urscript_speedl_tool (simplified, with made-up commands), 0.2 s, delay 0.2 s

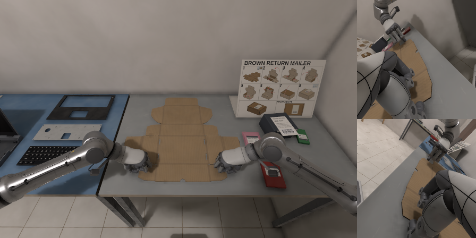R 182 653 303, -17 98 0, -98 -17 1, 4, tips 15 23 121, 22 40 75, 6 47 80, -11 43 71. L -146 652 304, 18 98 0, -98 18 0, 9, tips 15 -21 122, 22 -45 69, 6 -47 80, -11 -43 71. Base. Head 0 47. Camera 659, 0 73 68, 100 0 0

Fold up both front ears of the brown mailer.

right: speedl(in_tool([0.003, 0.050, 0.002, 0.00, 0.00, 0.00]), a=5)
right: rq_move(239)
right: set_thumb([0.000, 0.000, 0.000])
right: set_index([0.001, 0.009, -0.005])
right: set_middle([0.000, 0.000, 0.000])
right: set_ring([0.000, 0.000, 0.000])
left: speedl(in_tool([0.002, 0.031, -0.009, 0.00, 0.00, 0.00]), a=5)
left: rq_move(232)
left: set_thumb([0.000, 0.000, 0.000])
left: set_index([0.000, 0.000, 0.000])
left: set_middle([0.000, 0.000, 0.000])
left: set_ring([0.000, 0.000, 0.000])
set_base([0.000, 0.000, 0.00])
set_head([0.00, 0.00])
